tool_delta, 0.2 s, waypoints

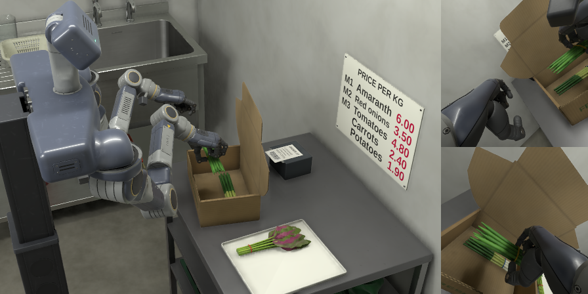R -24 1088 1579, 21 98 -1, 96 -20 19, 20, tips 16 22 107, 17 68 108, 6 45 63, -10 43 56, -22 42 51. L -133 1057 1793, 34 94 5, -93 34 -13, 26, tips 17 -18 106, 16 -75 107, 6 -44 74, -10 -40 66, -21 -39 60. Base. Camera 1247, 0 55 84, 100 0 0

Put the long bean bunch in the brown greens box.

R502494529499500500485t499502499i501493497m500500500r500500500l501500500 L501500500500500500499t500500500i500501500m499500500r500500500l499500500 B500500500
